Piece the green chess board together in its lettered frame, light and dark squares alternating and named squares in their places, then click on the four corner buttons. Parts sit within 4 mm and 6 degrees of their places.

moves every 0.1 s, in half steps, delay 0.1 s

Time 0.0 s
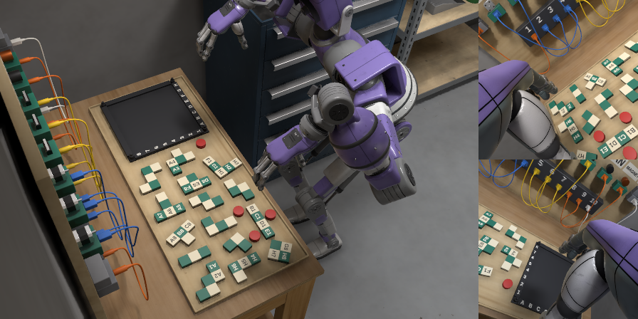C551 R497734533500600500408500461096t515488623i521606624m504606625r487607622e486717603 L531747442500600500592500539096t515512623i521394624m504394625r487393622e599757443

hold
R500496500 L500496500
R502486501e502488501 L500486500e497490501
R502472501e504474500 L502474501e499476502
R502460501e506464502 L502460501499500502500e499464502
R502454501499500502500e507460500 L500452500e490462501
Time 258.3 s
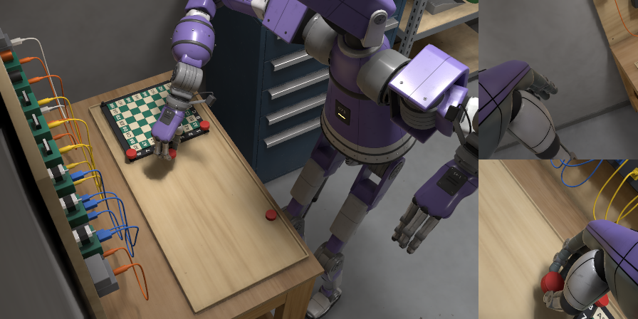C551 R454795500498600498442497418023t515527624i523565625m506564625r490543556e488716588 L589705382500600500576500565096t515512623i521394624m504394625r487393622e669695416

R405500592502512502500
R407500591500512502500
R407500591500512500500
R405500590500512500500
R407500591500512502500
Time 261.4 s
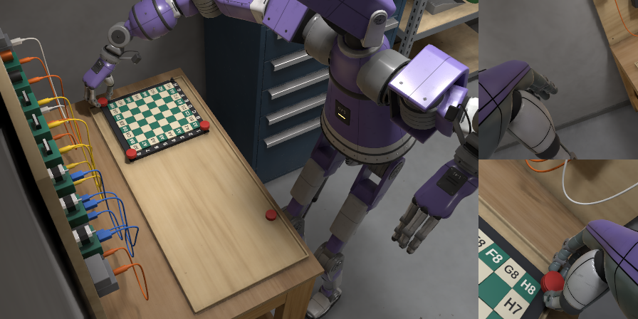C551 R400803554497600500425497434023t516527624i524566625m506564625r490543556e484725582 L589705382500600500576500565096t515512623i521394624m504394625r487393622e669695416

hold
hold
R500496498
R500492498
R502490498
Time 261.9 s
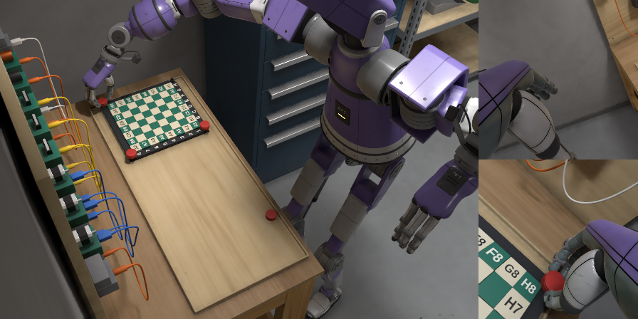C551 R400803554497600500425498434023t516527624i524566625m506564625r490543556e484725582 L589705382500600500576500565096t515512623i521394624m504394625r487393622e669695416

R502488500
hold
hold
hold
hold
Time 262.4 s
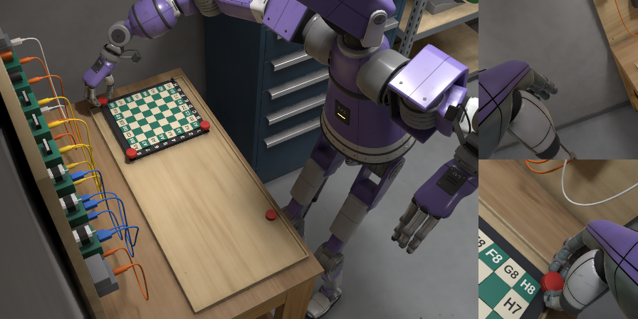C551 R400802554497600500425498434023t516528624i524566625m506565626r490543556e484725582 L588705383500600500576500565096t515512623i521394624m504394625r487393622e669695416

R500502500t500506499i499497499m500496498
R500506500t499500500i500500501m500500501
R500504500t500499500i500501500m500501500
Rt500499500i500502500m500502500
Rt500498499i500502499m500502499
Rt500497500i500503500m500503500
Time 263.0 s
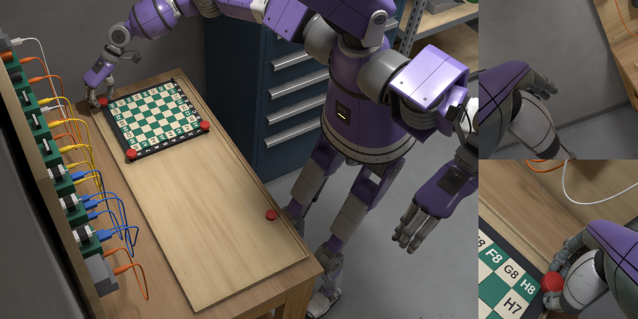C551 R400803554497600500425497434027t516525624i524568626m506567626r490543556e484725582 L589705382500600500576500565096t515512623i521394624m504394625r487393622e669695416

R500496498t500494500i500505500m500507500r500499504
R500492500t500496501r500497506
R500484500m500504499r500497507
R500480500r500499506
R502486500i499500500r500500504
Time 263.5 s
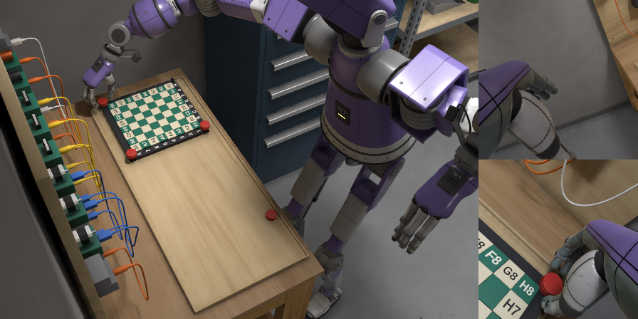C551 R400801554497600500425497434038t515520625i524573626m506573625r490540562e485723583 L589705382500600500576500565096t515512623i521394624m504394625r487393622e669695416

hold
R500500500r500500501
Rr500500501
Rt500501500i500499500m500499501
R502496498
R507494495500498500500m500499500
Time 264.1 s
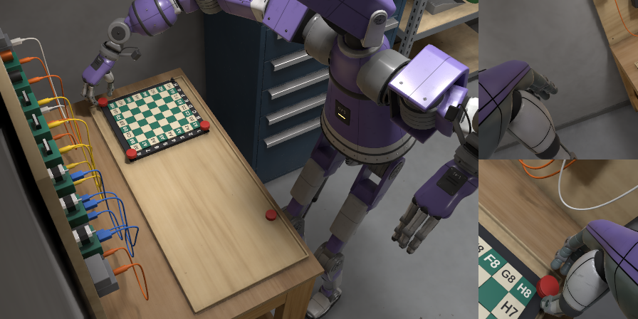C551 R400800554497600500425497434037t515521625i523573626m506573626r490540566e485723583 L589705382500600500576500565096t515512623i521394624m504394625r487393622e669695416

R522492485500492500500
R542492469500486500500
R567492448500480500500
R590494431500474498500
R601496421500468498500
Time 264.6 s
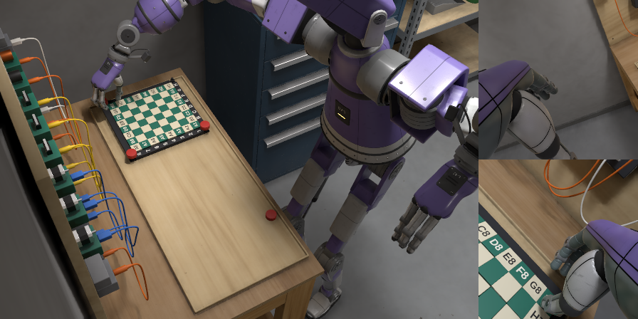C551 R414798543497600500435498424036t516521625i523572626m506572625r490540566e489715589 L589705383500600500576500565096t515512623i521394624m504394625r487393622e669695416

R606498419498466498500
R608500419498466498500
R610500416500466498500
R610500414500466498500
R608500416500466498500
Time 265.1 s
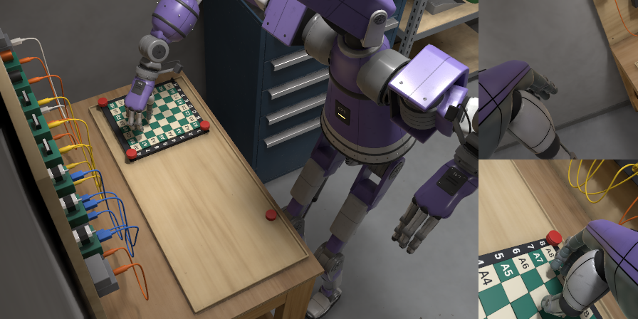C551 R442797522498600499461499408036t516521625i523572626m506572625r490540566e491709592 L589705382500600500576500565096t515512623i521394624m504394625r487393622e669695416

R606500415498468498500
R610500416498466498500
R608498418500466498500
R608500418500468498500
R608500416500468498500
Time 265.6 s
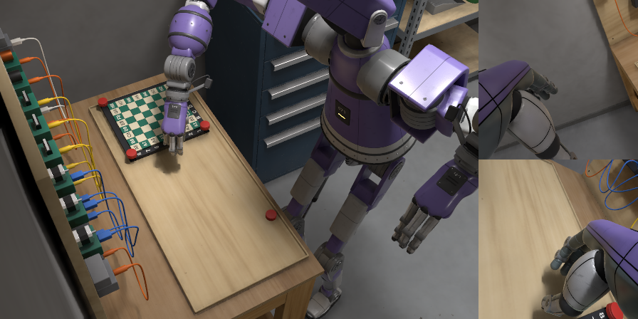C551 R468797502499600499488499401036t516521625i523572626m506572625r490540566e489714590 L589705383500600500576500565096t515512623i521394624m504394625r487393622e669695416

R606500419500466500500e479566459
R608500418500466500500
R610500416500466500500
R608500418500468498500
R608502418500468498500
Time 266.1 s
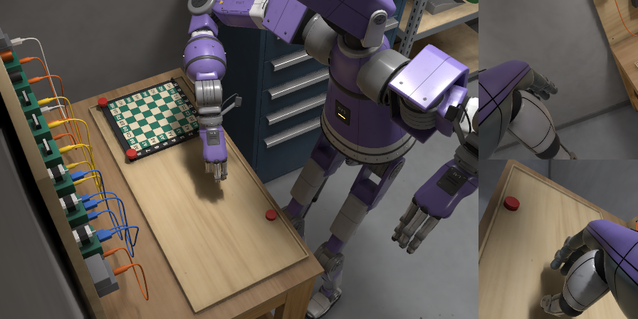C551 R499797477500600499521499402036t516521625i523572626m506573625r490540566e483738574 L589705382500600500576500565096t515512623i521394624m504394625r487393622e669695416

R608506418500466500500
R606508419500466500500
R599512426500470500500
R583512438500476500500e511546405
R560510456500482500500
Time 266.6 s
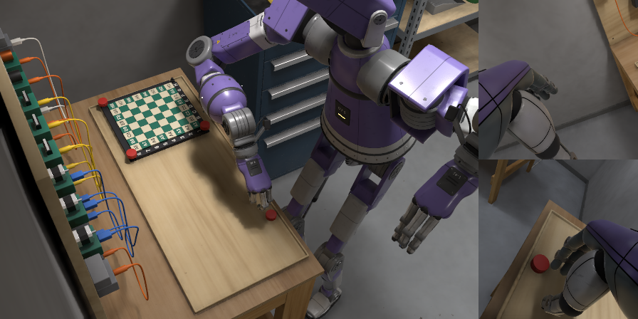C551 R525800457500600500547500412036t516521625i523572626m506573625r490540566e484757546 L589705382500600500576500565096t515512623i521394624m504394625r487393622e669695416

R538508473500488498500
R518504488
hold
R500500500
hold
R500502500
